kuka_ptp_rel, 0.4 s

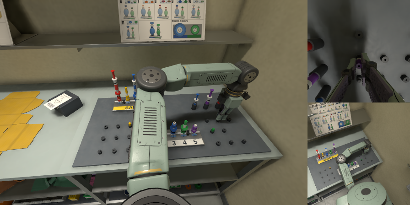R joints -10 103 92 89 77 88 6, 685 -321 51, 0 0 -100, -99 -11 0, 10. Torso joints 560. Base. Camera 239 3 536, 74 3 -67, 4 -100 0

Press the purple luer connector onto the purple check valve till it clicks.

PTP_REL {A1 0.00, A2 0.74, A3 -0.68, A4 -0.34, A5 -0.71, A6 0.76, A7 0.18}
GRIP(0.0)
